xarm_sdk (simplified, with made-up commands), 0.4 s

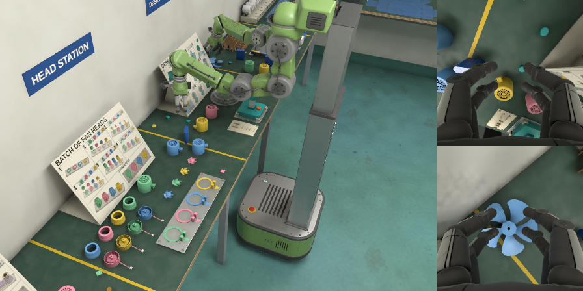R 665 -466 70, 31 -23 -92, -59 -81 0, 40, tips 18 -28 147, 18 28 146, -18 27 147, -18 -28 146. L 527 214 123, 0 0 -100, 50 -87 0, 39, tips 18 28 146, 18 -27 147, -18 -28 146, -18 28 147. Base. Camera -223 1602 1197, 28 -71 -64, -92 -39 3
right.set_servo_cartesian([664.7, -465.9, 70.3, -180.0, -22.5, -36.4])
right.set_gripper_position(269)
right.move_thumb(18.2, -27.9, 146.7)
right.move_index(18.4, 28.0, 146.3)
right.move_middle(-18.4, 27.4, 146.8)
right.move_ring(-18.4, -27.8, 146.5)
left.set_servo_cartesian([527.4, 214.0, 122.8, -180.0, 0.1, 30.0])
left.set_gripper_position(263)
left.move_thumb(18.4, 27.7, 146.5)
left.move_index(18.4, -27.4, 146.6)
left.move_middle(-18.4, -27.7, 146.3)
left.move_ring(-18.4, 27.8, 146.7)
base.move(0.0, 0.0, 0.0)

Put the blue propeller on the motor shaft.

right.set_servo_cartesian([663.8, -466.7, 52.6, -179.8, -22.8, -36.7])
right.set_gripper_position(271)
right.move_index(18.4, 28.3, 146.3)
right.move_middle(-18.4, 28.1, 146.6)
right.move_ring(-18.4, -28.1, 146.1)
left.set_servo_cartesian([526.4, 214.0, 123.3, -180.0, 0.0, 30.0])
left.set_gripper_position(265)
left.move_thumb(18.2, 27.2, 147.1)
left.move_index(18.4, -26.8, 147.0)
left.move_middle(-18.4, -28.1, 146.2)
left.move_ring(-18.4, 28.1, 146.1)
base.move(-0.1, -0.1, 0.0)
